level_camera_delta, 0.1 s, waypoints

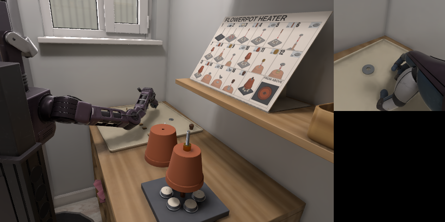R -100 500 1331, -35 87 36, 70 -1 71, 28, tips 13 11 91, 13 68 91, 5 36 62, -8 33 55, -18 33 50. Base. Camera 1319, 2 37 93, 100 -5 0

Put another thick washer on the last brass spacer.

R500483525500526500499t500500500i500500500m500500500r500500500l499501499 B500500500
